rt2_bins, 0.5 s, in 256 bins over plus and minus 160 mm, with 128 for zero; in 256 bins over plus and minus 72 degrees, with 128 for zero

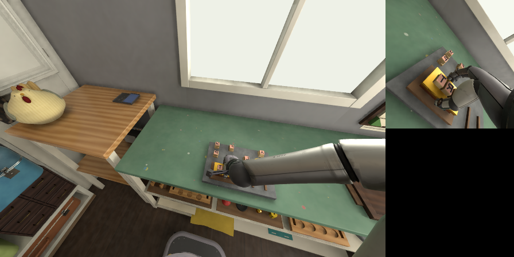R 412 -54 55, -1 5 -100, 100 -1 -1, 46, tips 13 9 105, 20 68 105, 6 68 105, -9 36 47. Base. Camera 130 18 574, 67 17 -72, 25 -97 0

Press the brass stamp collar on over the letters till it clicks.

0 127 128 129 128 128 128 155 128 128 128 128 128 128 128 128 128 128 128 128 128 128 128
